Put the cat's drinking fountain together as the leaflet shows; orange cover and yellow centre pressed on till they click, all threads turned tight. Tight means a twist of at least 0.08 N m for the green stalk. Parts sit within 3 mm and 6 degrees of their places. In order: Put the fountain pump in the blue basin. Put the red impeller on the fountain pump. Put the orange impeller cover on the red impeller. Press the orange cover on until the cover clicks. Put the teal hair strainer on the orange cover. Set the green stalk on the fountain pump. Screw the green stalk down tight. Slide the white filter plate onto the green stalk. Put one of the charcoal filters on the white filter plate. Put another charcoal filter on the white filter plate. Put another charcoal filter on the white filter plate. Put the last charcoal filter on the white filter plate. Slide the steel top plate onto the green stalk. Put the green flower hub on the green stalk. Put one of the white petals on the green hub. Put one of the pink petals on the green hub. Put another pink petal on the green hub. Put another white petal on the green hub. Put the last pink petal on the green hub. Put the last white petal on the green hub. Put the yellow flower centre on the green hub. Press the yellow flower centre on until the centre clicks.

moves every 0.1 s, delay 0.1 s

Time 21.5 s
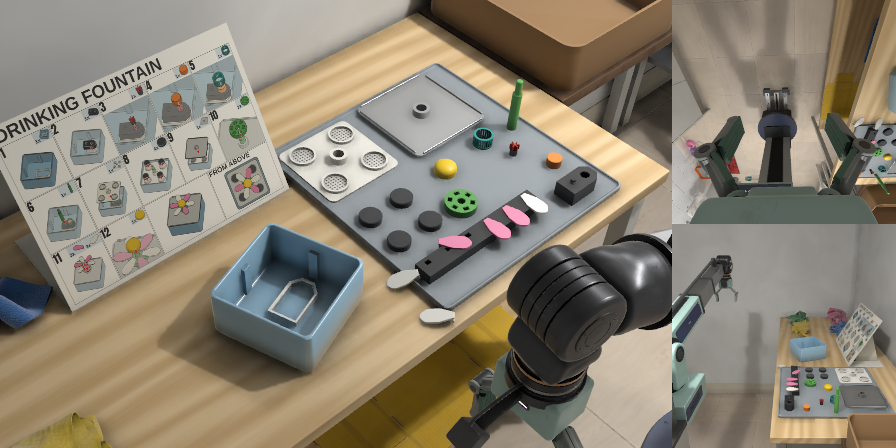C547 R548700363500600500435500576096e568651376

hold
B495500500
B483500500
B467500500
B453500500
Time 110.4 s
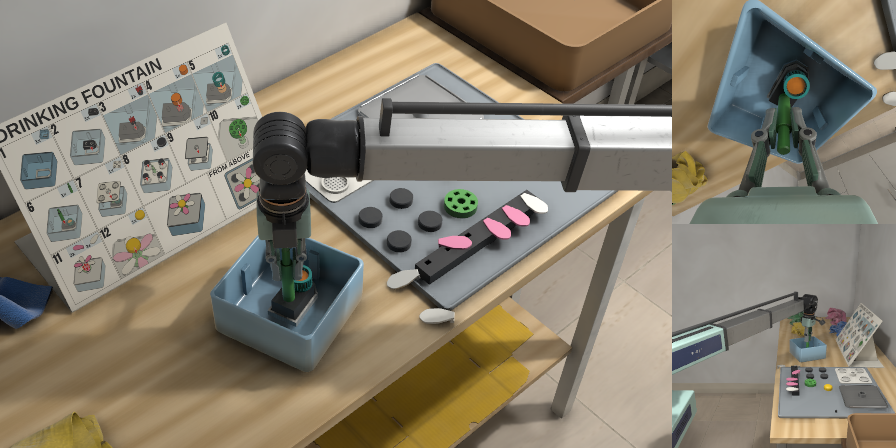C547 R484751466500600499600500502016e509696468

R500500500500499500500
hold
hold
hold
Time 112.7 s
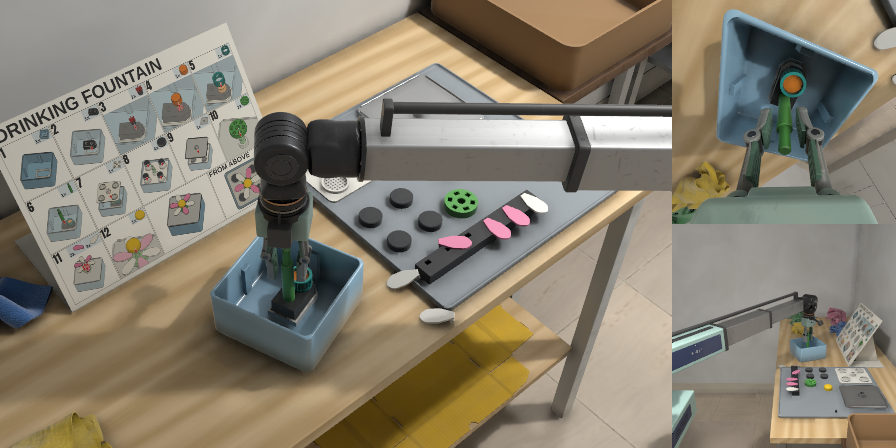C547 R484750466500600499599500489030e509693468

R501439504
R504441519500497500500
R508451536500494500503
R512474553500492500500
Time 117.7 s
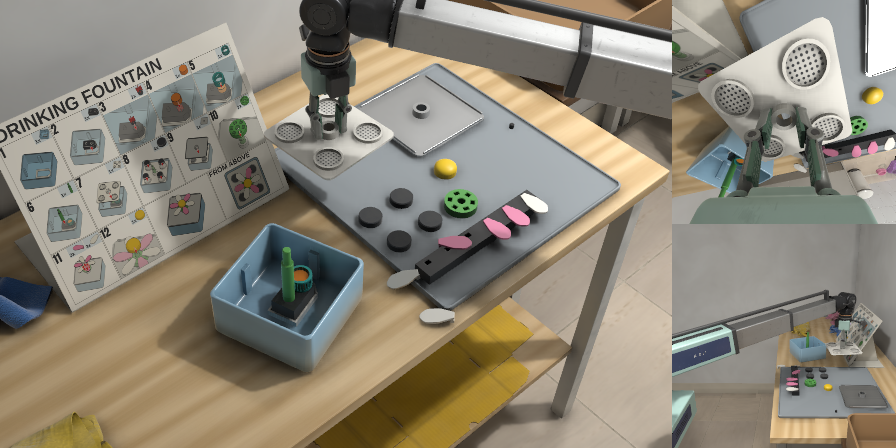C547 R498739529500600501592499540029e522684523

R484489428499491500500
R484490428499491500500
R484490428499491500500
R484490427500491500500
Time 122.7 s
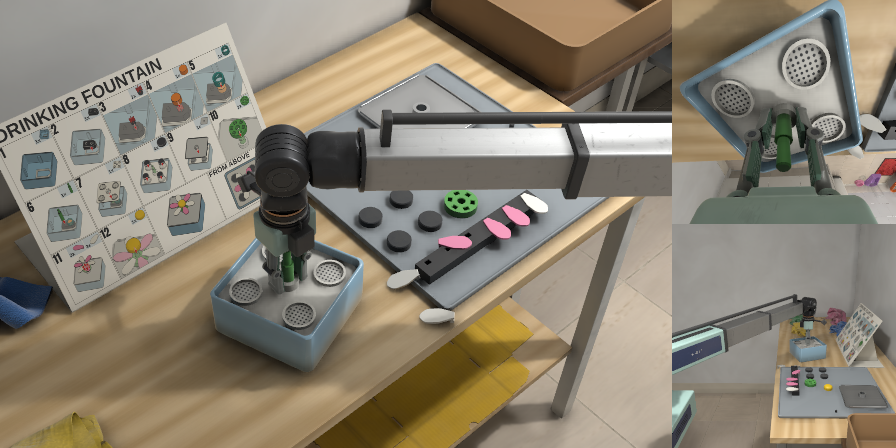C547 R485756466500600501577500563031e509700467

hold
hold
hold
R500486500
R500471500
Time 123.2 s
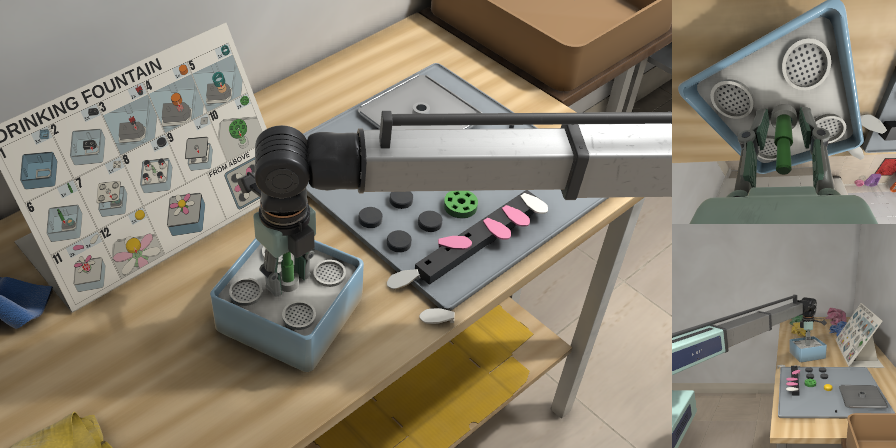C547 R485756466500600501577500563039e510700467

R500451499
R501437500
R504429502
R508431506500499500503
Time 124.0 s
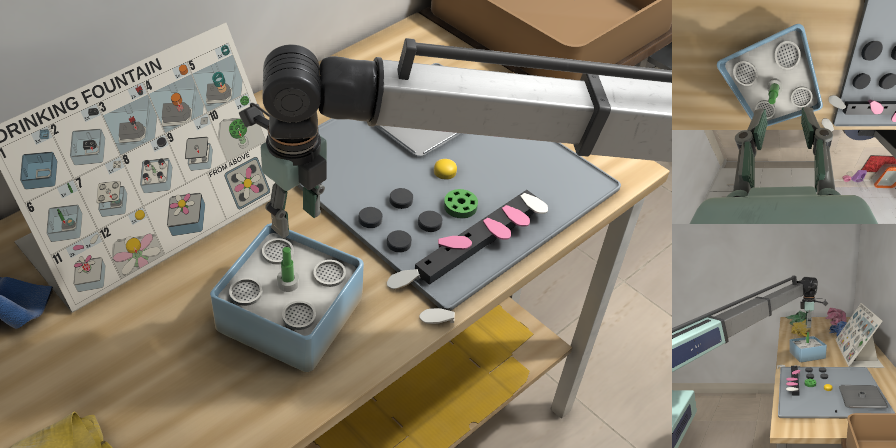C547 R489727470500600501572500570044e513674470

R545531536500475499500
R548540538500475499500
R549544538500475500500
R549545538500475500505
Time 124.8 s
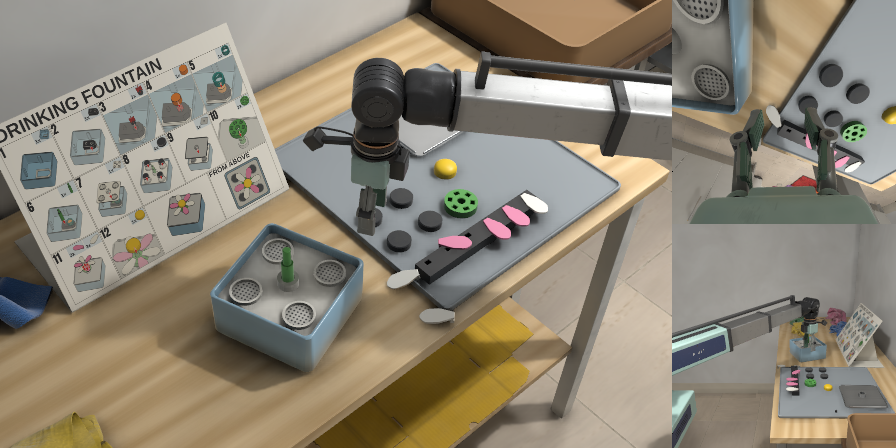C547 R518750492500600500526500597054e541693490

R532540525500483499500
R520531516500489500500
R510520508
hold
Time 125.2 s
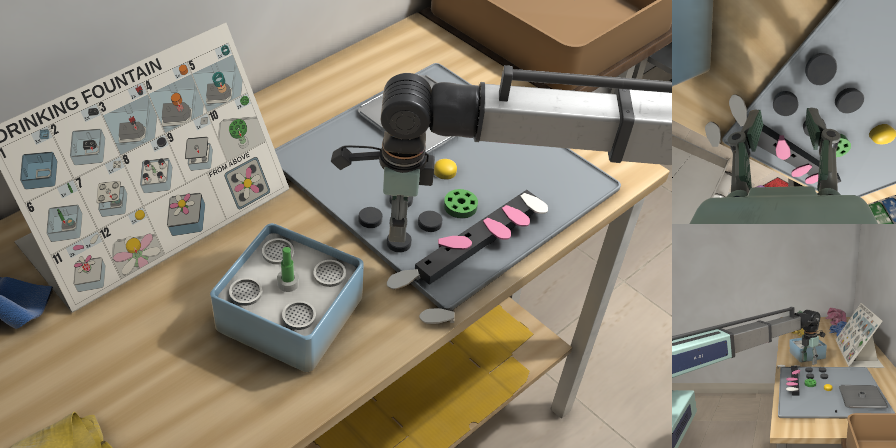C547 R527762500500600500508500600055e551704497

hold
R500502500
hold
hold
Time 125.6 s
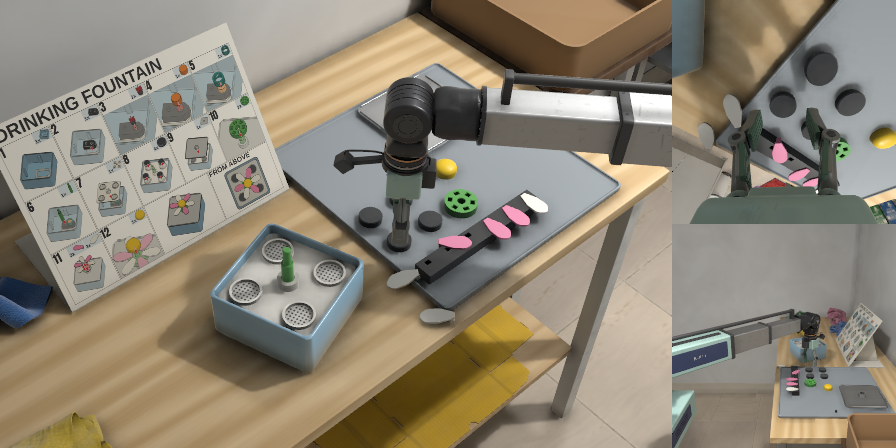C547 R528763501500600500507500600055e552706498

R500508499
R500516499
R500521499
R500520499
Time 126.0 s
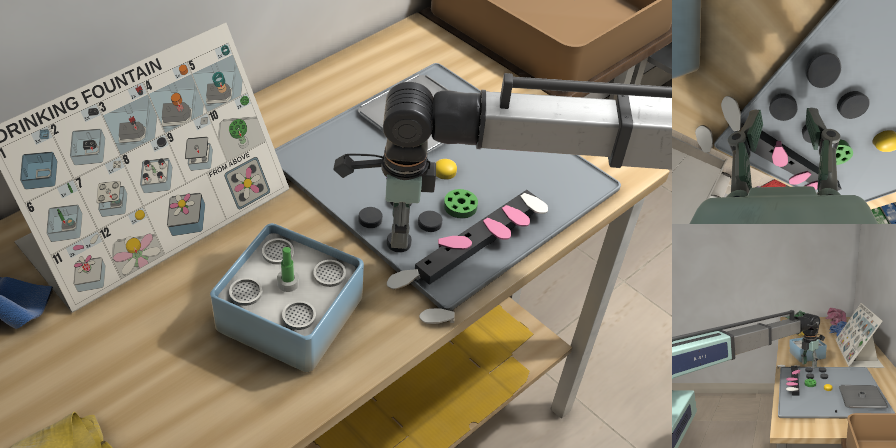C547 R528767500500600500507500600055e552710498

R500513499
hold
hold
R500501500500501500479
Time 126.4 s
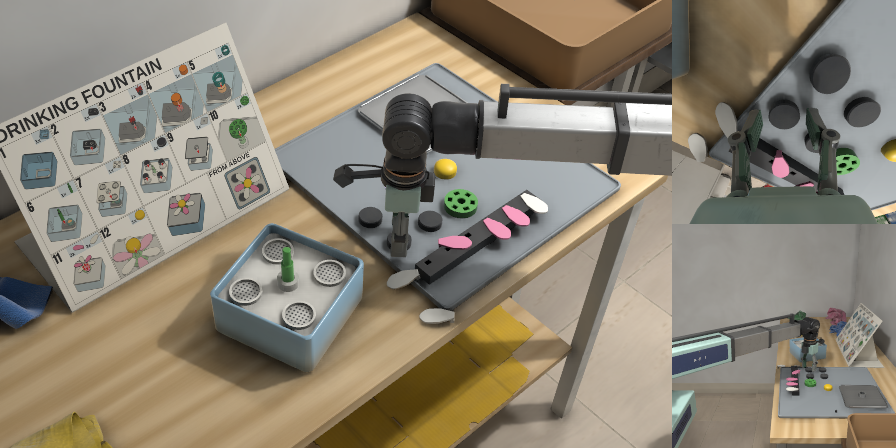C547 R528770500500600500507500600055e552712497

hold
hold
R500500500500500500500
hold
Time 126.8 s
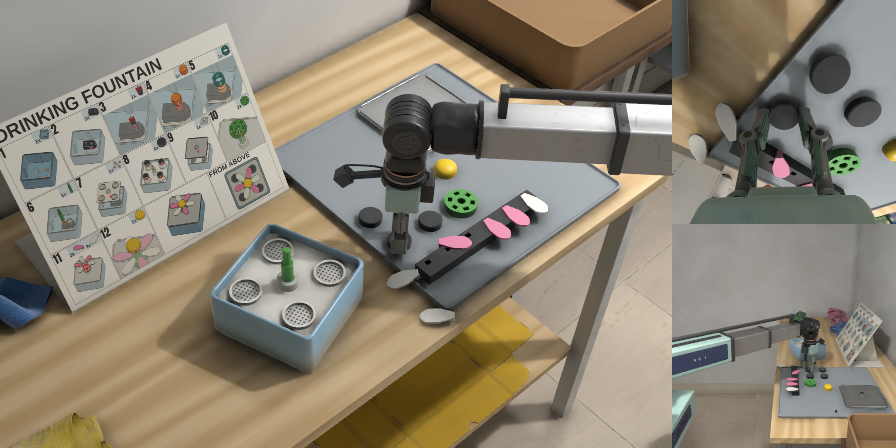C547 R528770500500600500508500600037e552712497

hold
R500487500500500500496
R499473500
R496455496
R492444490500499500490
R484441479500496500500
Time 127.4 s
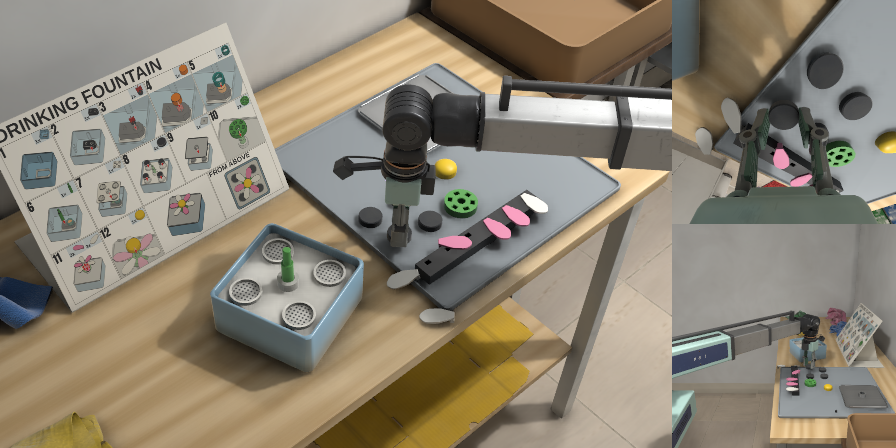C547 R527764500500600500508500600036e552707497

R476445469500492500500
R468454459500490500500
R462461452500489500500
R459468448500489500500
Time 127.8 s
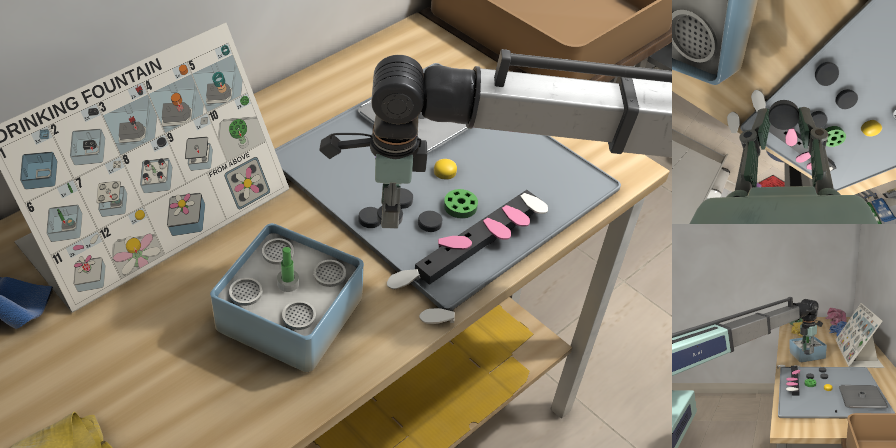C547 R520746490500600500501500600036e543690487

R457473446500489500500
R457478445500489500500
R456480444500489500500
R456485443499489500500
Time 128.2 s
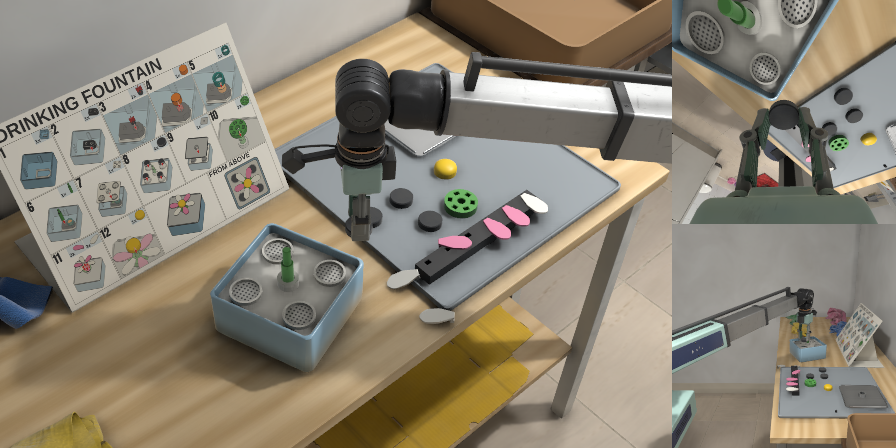C547 R507737474500600501489499599036e530683472

R456491444499488500507
R459505448499489500500
R465519455500490500500
R475535468500493500500
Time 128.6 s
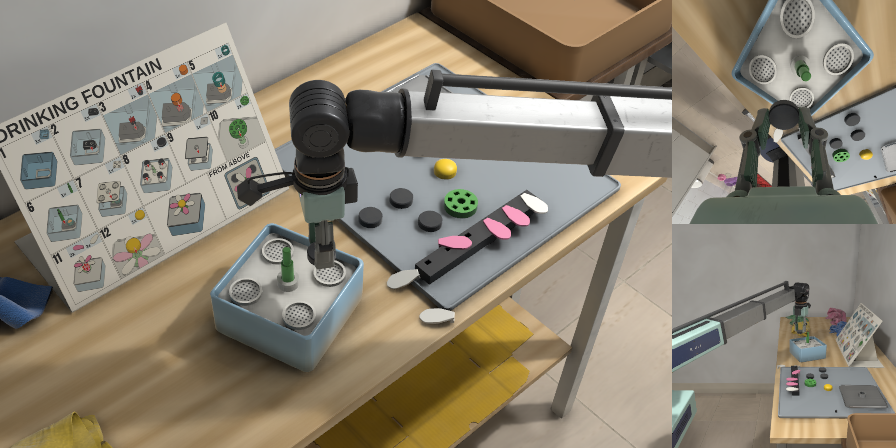C547 R495735459501600500478500598036e520681461

R485544481
R494542491
R498534497
R500521499
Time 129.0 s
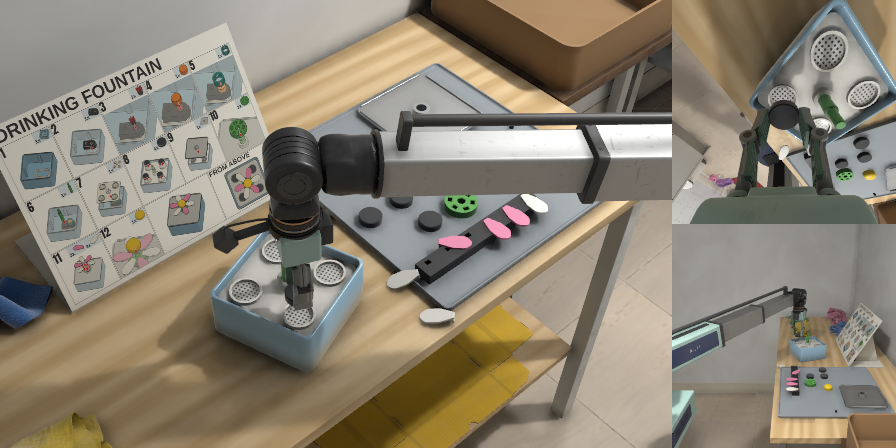C547 R489746451501600500473500596037e513691454

hold
hold
hold
hold
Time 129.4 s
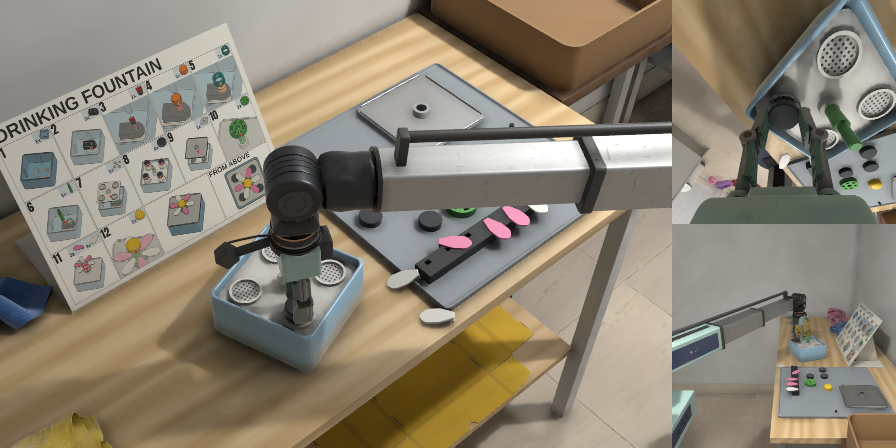C547 R489751451501600500472500596037e514696454

hold
R500502500
R500505501500500501500
R500507501
R500507501
R500507500
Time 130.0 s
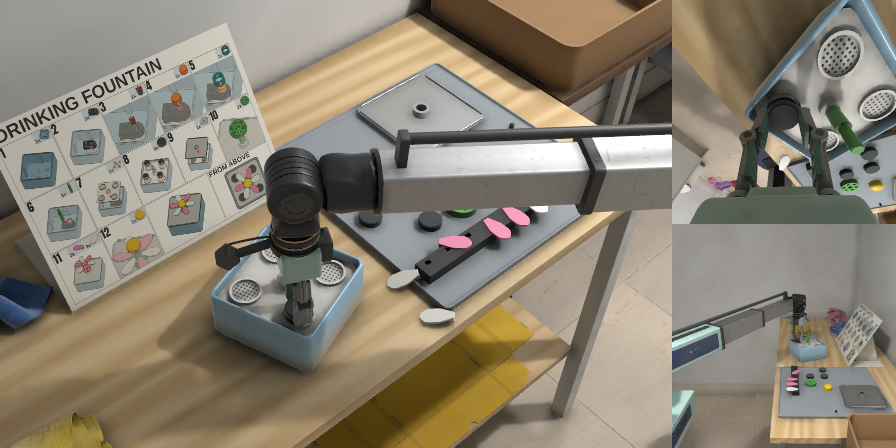C547 R489752451500600500473500596037e514697454

R500507500
R500506500
hold
hold
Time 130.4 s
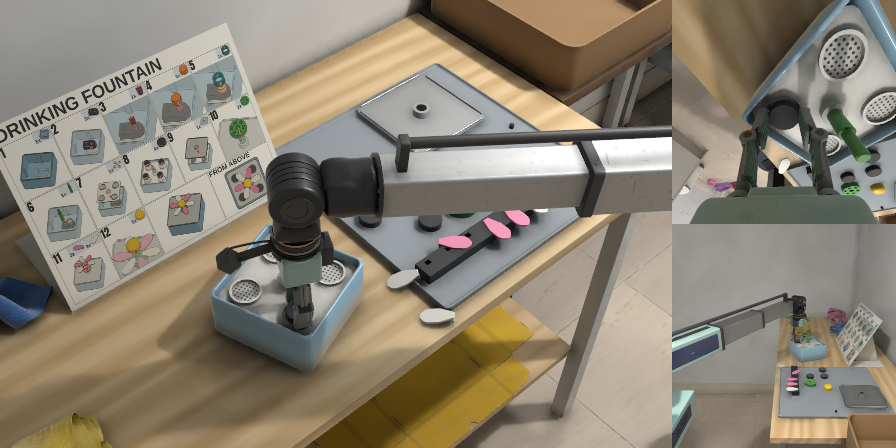C547 R489755451500600500473500596037e514699454

hold
R500501500500500500510
R500501500500500500508
hold
hold
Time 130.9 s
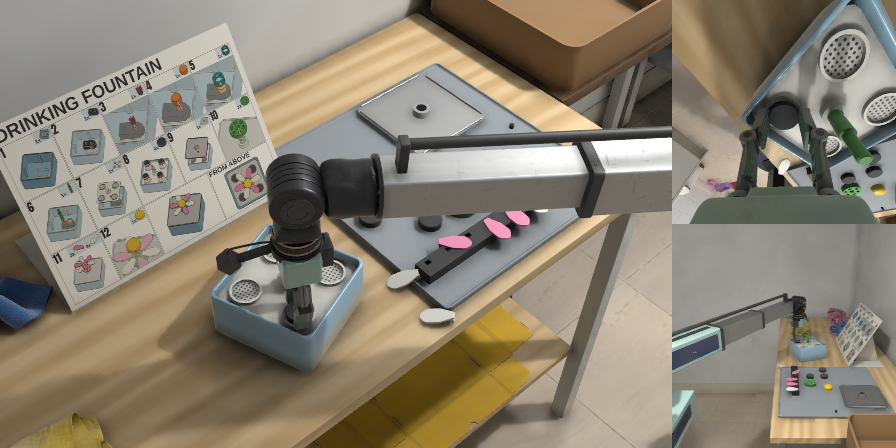C547 R489755451500600500473500596041e514699454

hold
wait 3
R500486500
R500471500
R500452500
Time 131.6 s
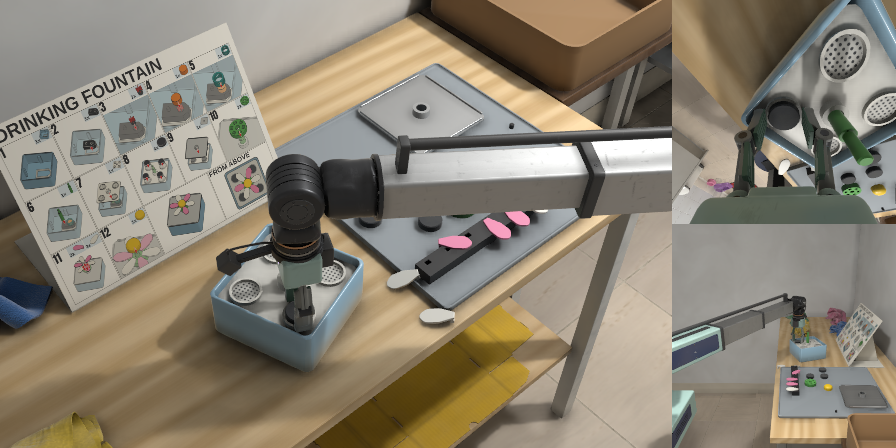C547 R489754451500600500473500596045e514696454

R501440503
R507440516
R513449531500501500503
R521470548500502500500
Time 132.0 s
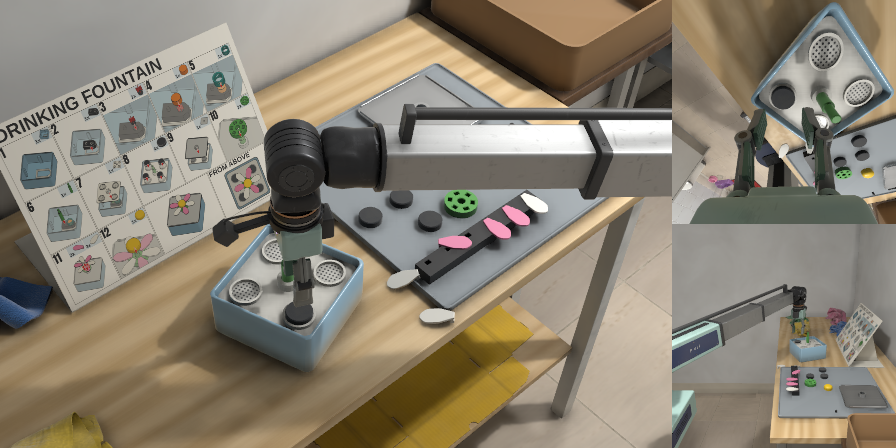C547 R490737453500600500472500596045e515681457

R526491558500503499505
R528509564500503499500
R529519565500503500500
R529525565500503500500
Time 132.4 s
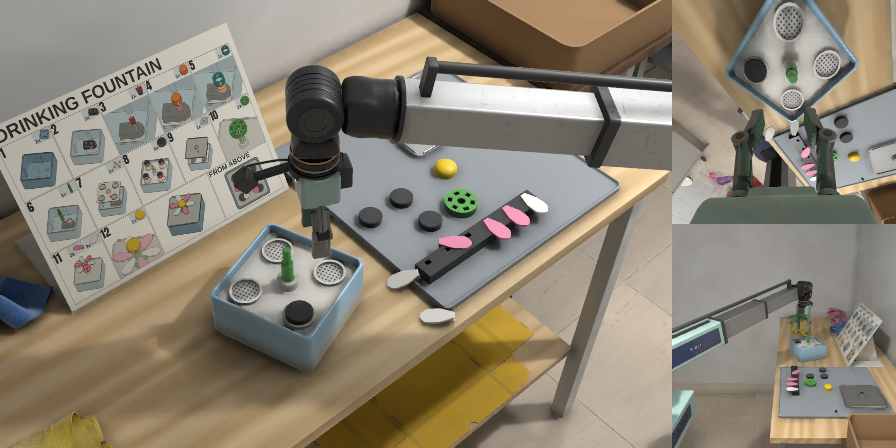C547 R496732468500600500475500597050e521679469

R529528565500503500503
R528529565
R528530565500502500500
R527533563501503500500
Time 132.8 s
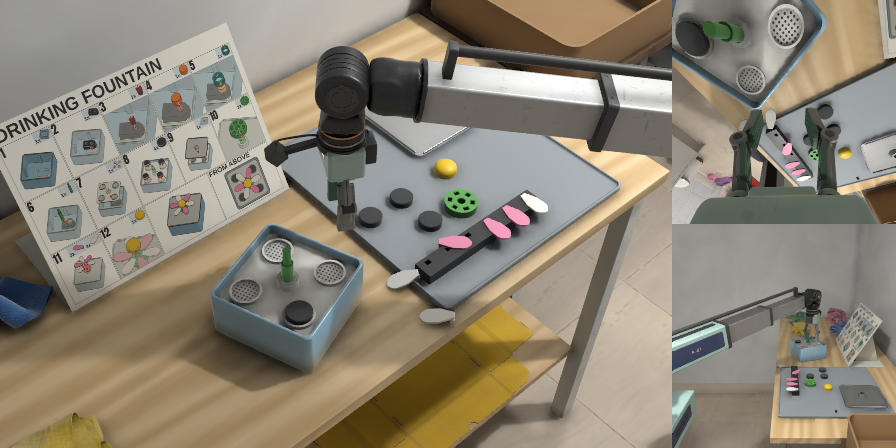C547 R505740488500600500478500597053e530686487

R527537560
R523542552501503499500
R519545543500502500503
R513542529
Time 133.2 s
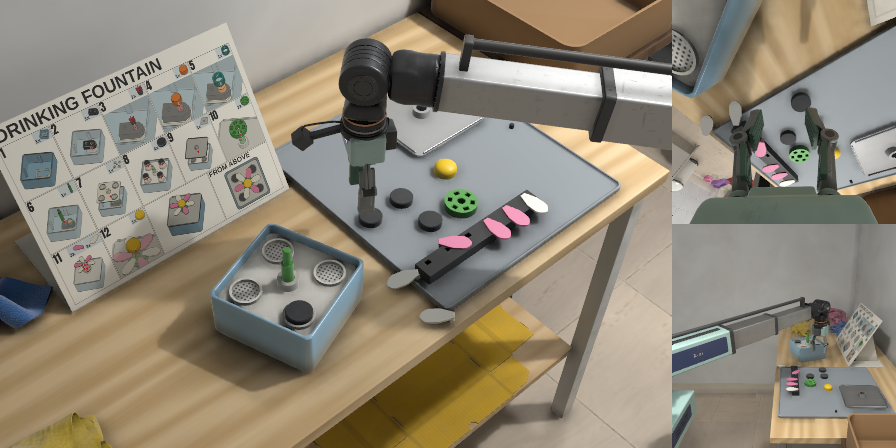C547 R513751506500600500480500598053e538696503

R507533516
R504521507
hold
hold
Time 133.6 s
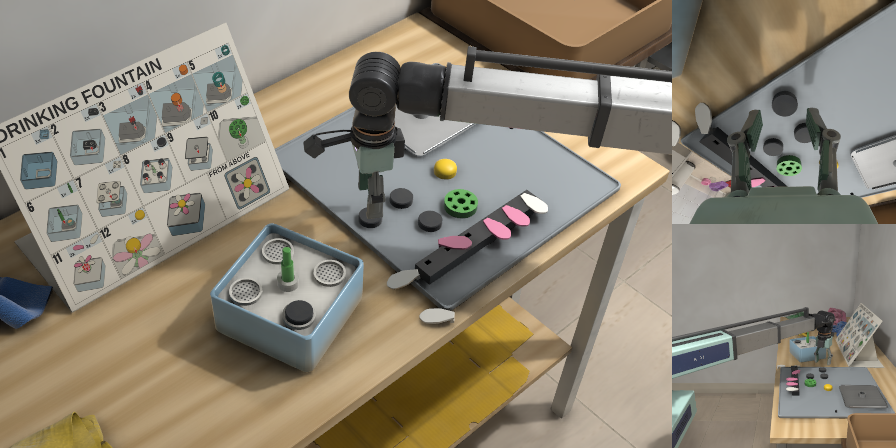C547 R516763514500600500481500598056e541706510

hold
hold
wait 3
R500508500
R500516500
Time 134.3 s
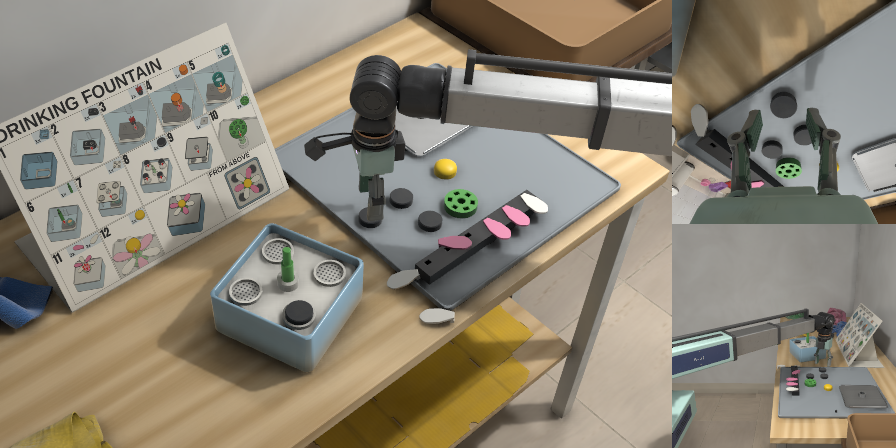C547 R516763514500600500481500598056e541707510

R500521500
R500520500
R500513500
hold
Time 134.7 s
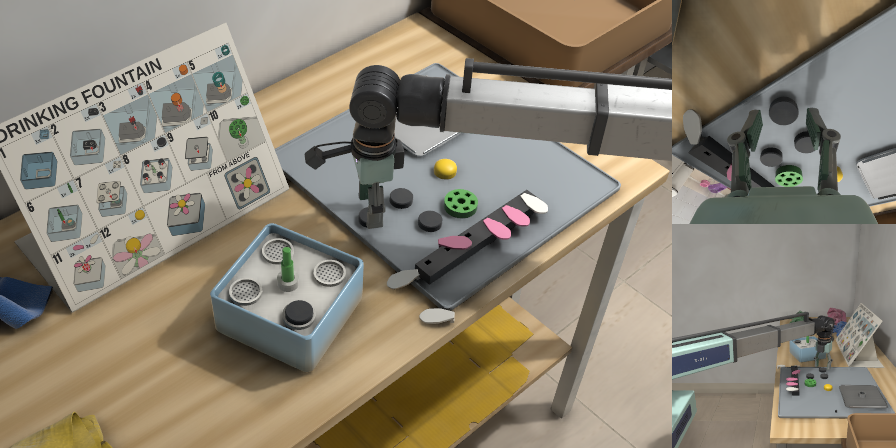C547 R516768514500600500481500598056e541711510

hold
R500501500500500499478
hold
hold
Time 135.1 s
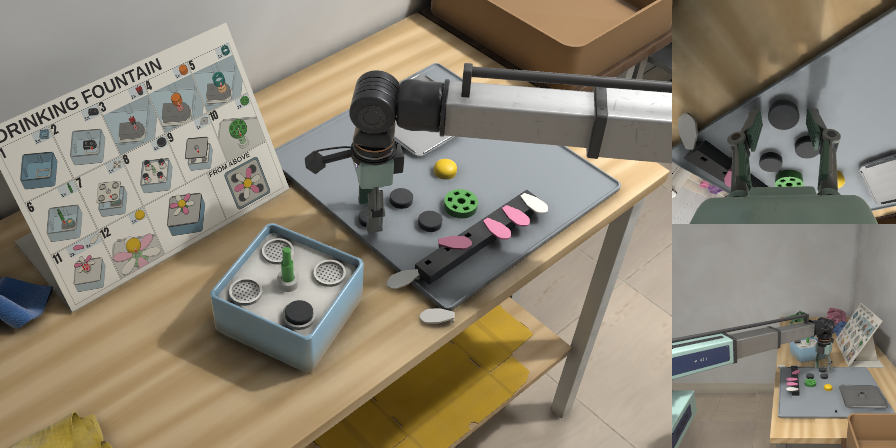C547 R516770514500600500481500598056e541713510

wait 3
R500500500500500500496
hold
hold
R498489496500500500504
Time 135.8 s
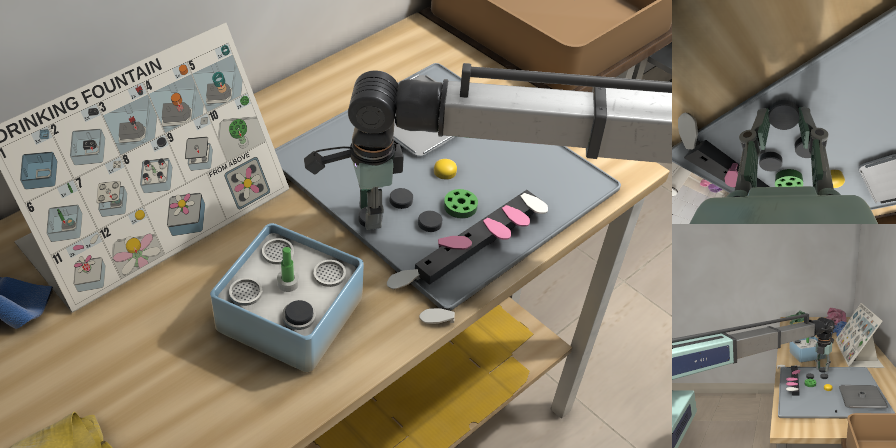C547 R516770514501600500481500598036e540713510

R496477490500500500490
R491465477500499501500
R487458465500498500500
R483455455500497500500
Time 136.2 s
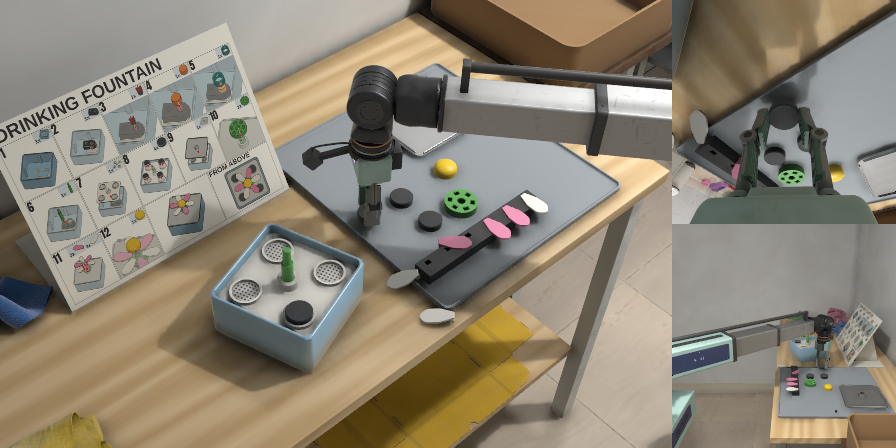C547 R515765511501600500481500598036e539708507

R480454450500496500500
R480454448500496500500
R479455447500496500500
R479457446500496500500
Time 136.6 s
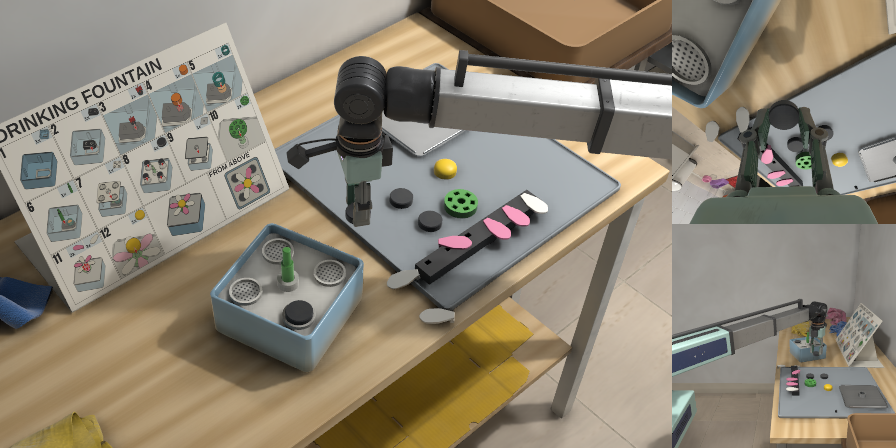C547 R510751497500600500478500598036e534696495

R478461444500496500507
R479475445500496500500
R480493449500496500500
R486516462
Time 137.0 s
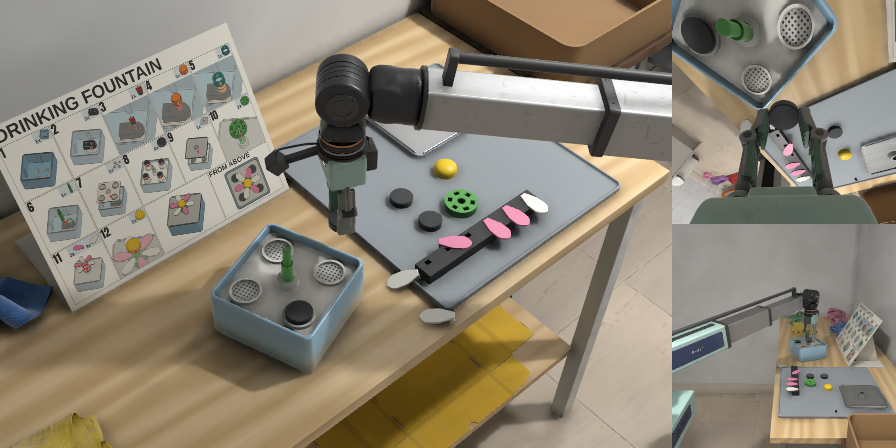C547 R503739480500600501474499596036e528685480

R491533477
R496537489
R499533496
R500521499
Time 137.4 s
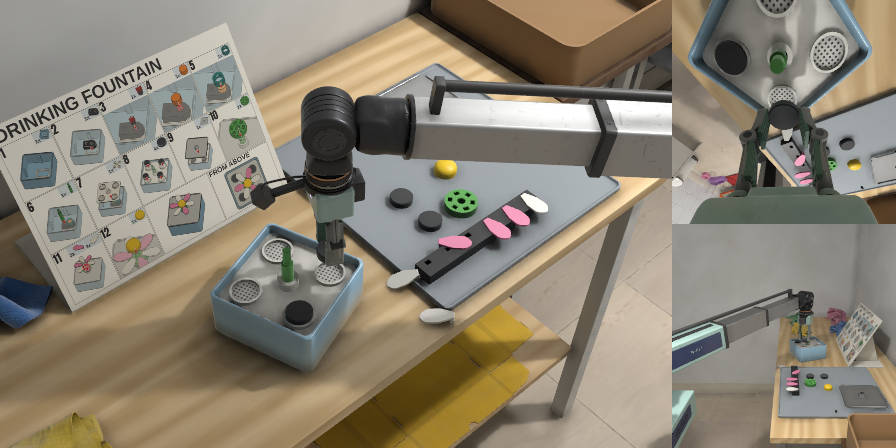C547 R500746471501600501472499596037e524691471

hold
hold
R500501500
hold
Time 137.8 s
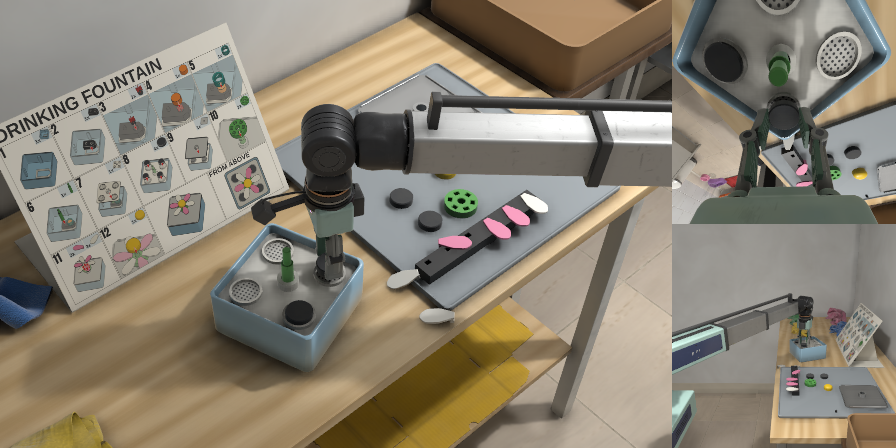C547 R500751471500600501471500596037e524696471

hold
R500501500
R500504500499500500500
R500506500499500501500
R500507500
R500507500
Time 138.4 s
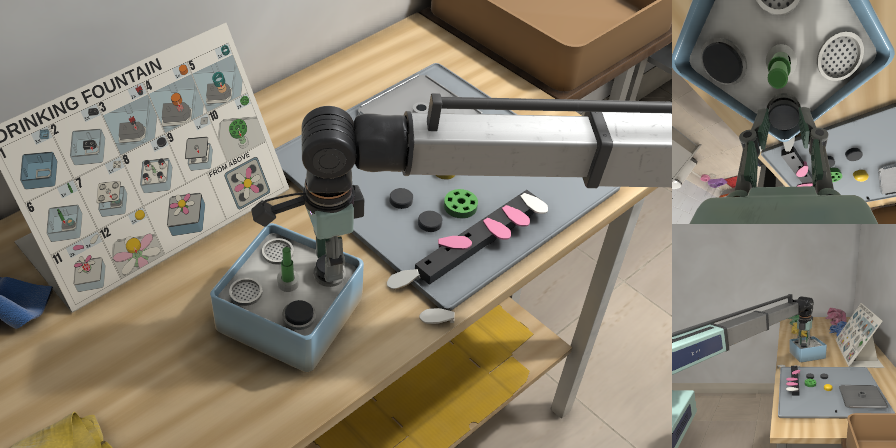C547 R500752471500600500471500596037e524696471

R500507500
R500507500
hold
R500503500
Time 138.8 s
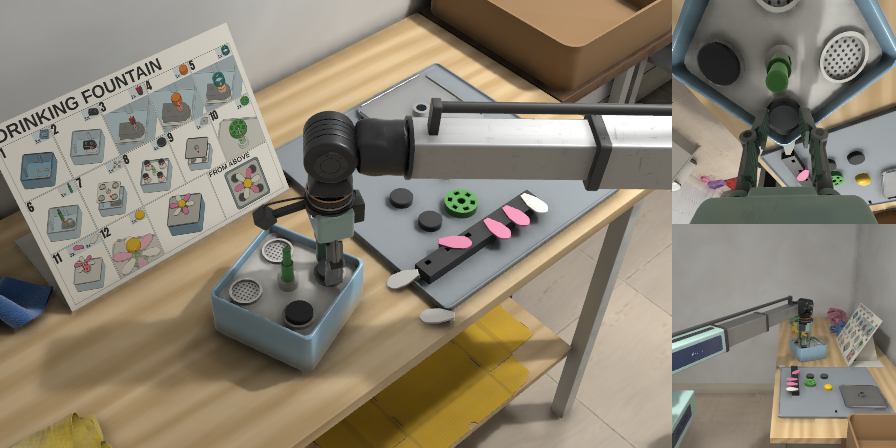C547 R500754471500600500471500596037e525698472

hold
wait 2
R500501500500500500510
R500501500500500500508
hold
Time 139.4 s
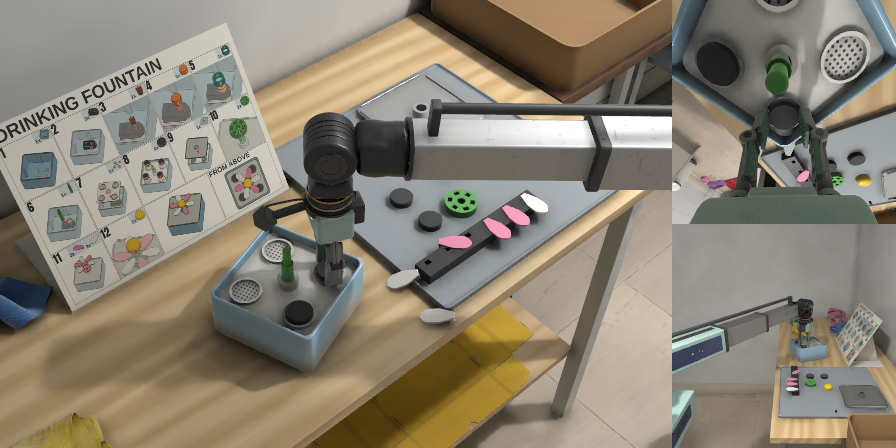C547 R500755471500600500471500596041e525699472

hold
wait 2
R500488500
R501476501
R509467509
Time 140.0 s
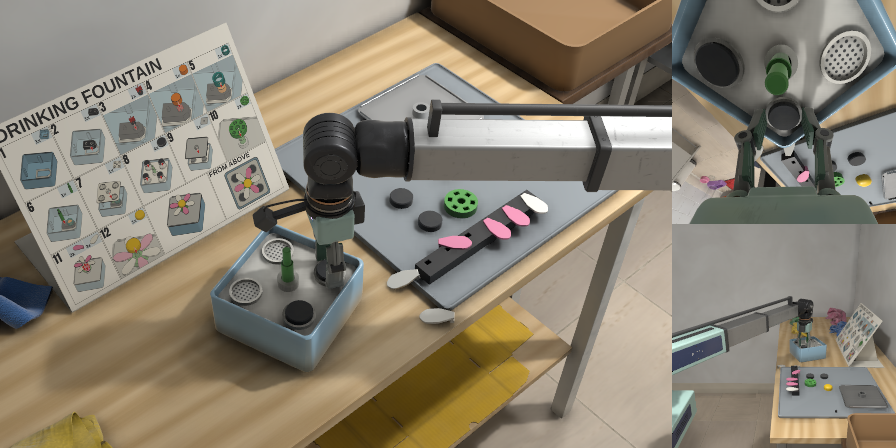C547 R500755471500600500471500596045e525699472

R519468519500501500503
R532482531500502500500
R540498540500503500505
R546511545500504499500
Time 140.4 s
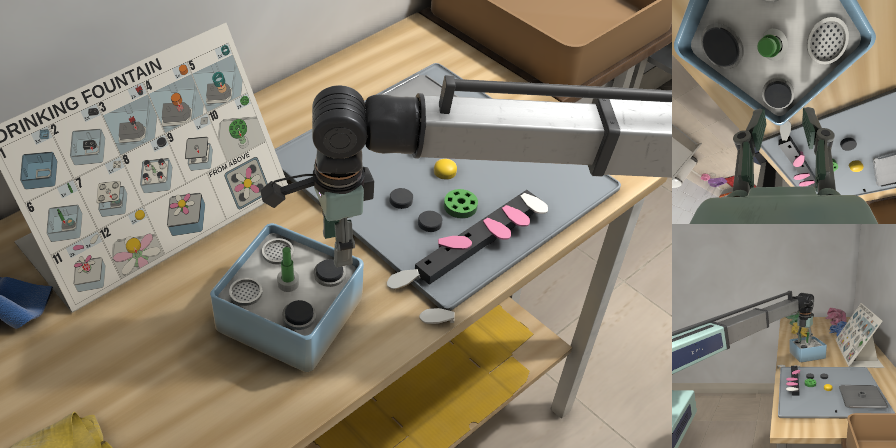C547 R504746475499600500472500596048e529691475

R548518547500504499500
R548520548500504499500
R548521548500503500504
R549521548501503500500
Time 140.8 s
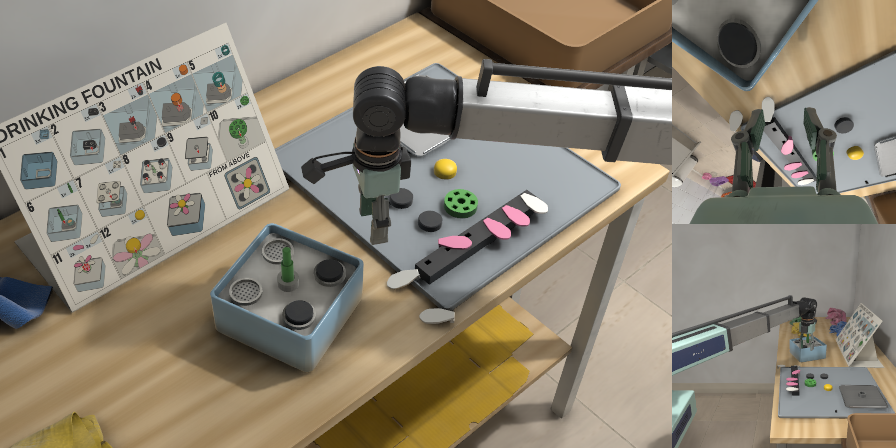C547 R520750491500600499477501597053e546696491

R549522547501503500500
R547523545501504500500
R542523542
R531523531
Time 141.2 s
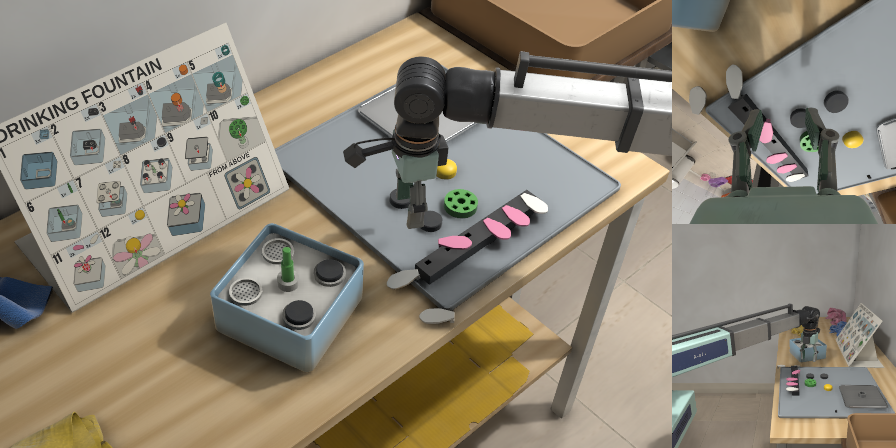C547 R533756503500600500479500598054e557700500

R519521519
R509515509500501499500
hold
hold
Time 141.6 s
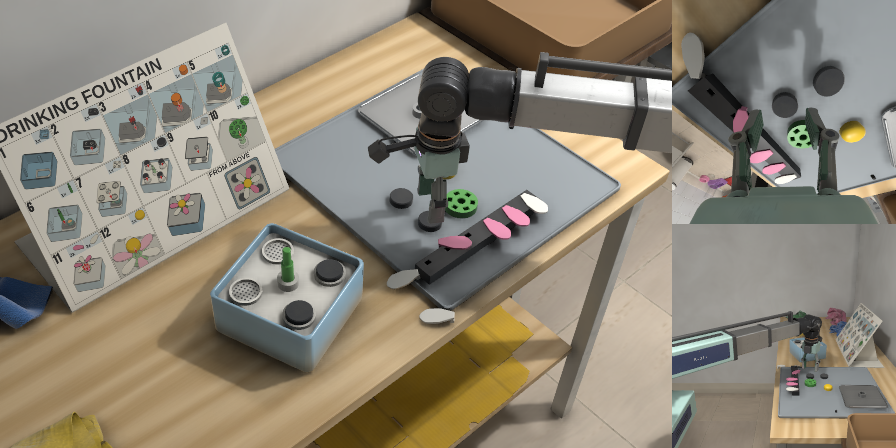C547 R540763511500600500481500598054e565706507

hold
hold
R501508500
R501516500500500501500
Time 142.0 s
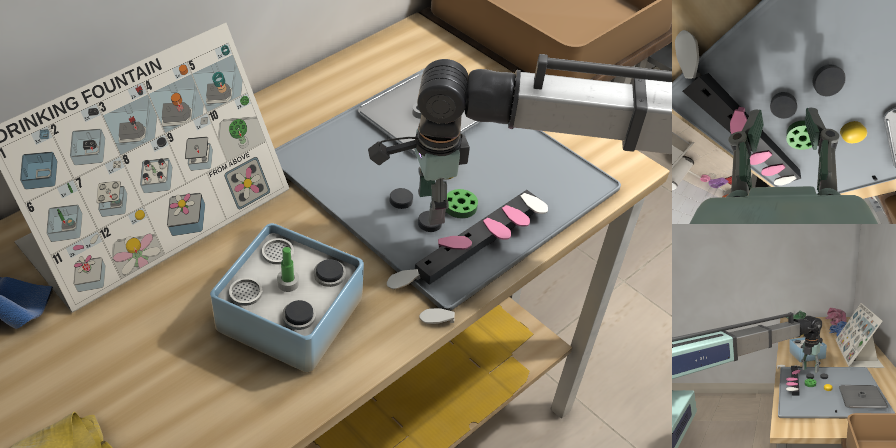C547 R541763512500600500482500598054e565707507

R501521500
R500519500
R500513500
hold
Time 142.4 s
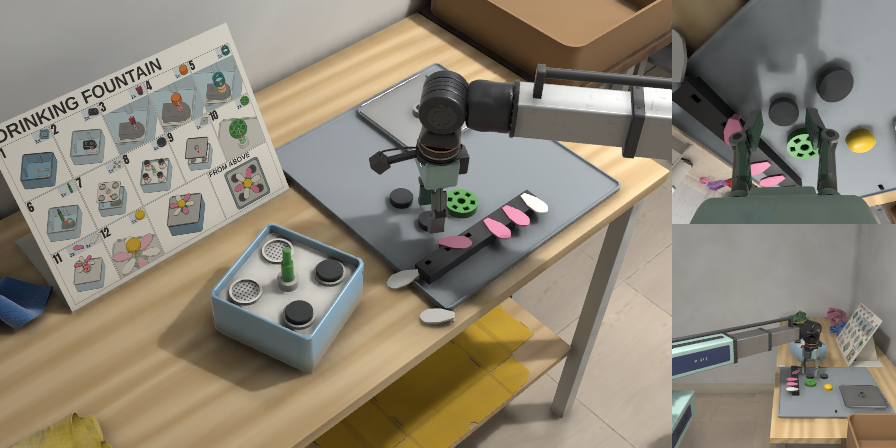C547 R541769512500600500482500598054e566712507

hold
R500501500500500500480
hold
hold
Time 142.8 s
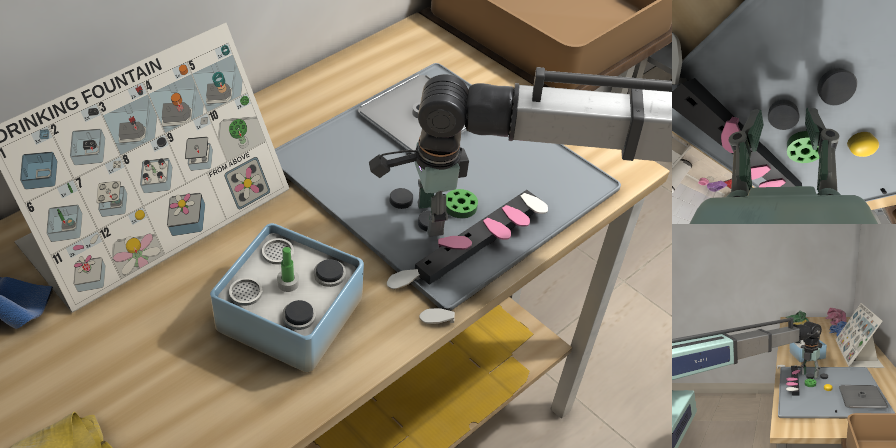C547 R541770512500600500482500598052e566712507

hold
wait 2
R498488498500500500496
R494475496500500500490
R482462491500499500500
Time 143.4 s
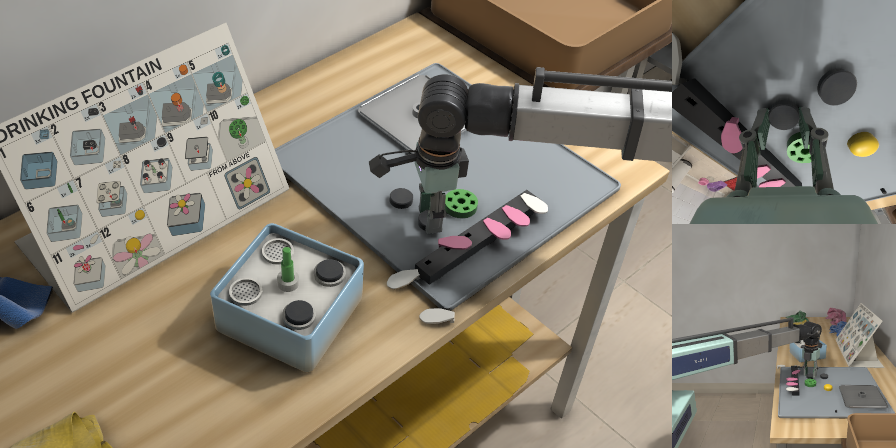C547 R541770512500600500482500598037e566712507

R469456485500498500500
R456457479
R447462474500497500500
R442468471
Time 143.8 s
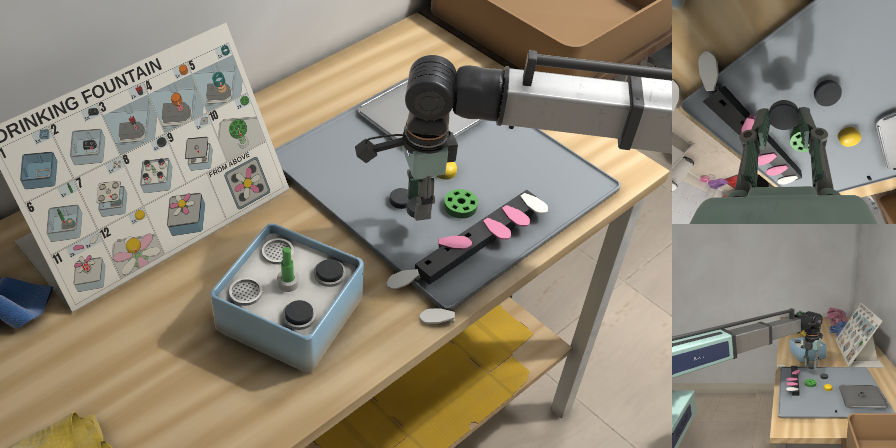C547 R533758508500600500480500598036e558702504

R439472469500497500500
R438474469500497500500
R437476469500497500500
R436477469500497500500
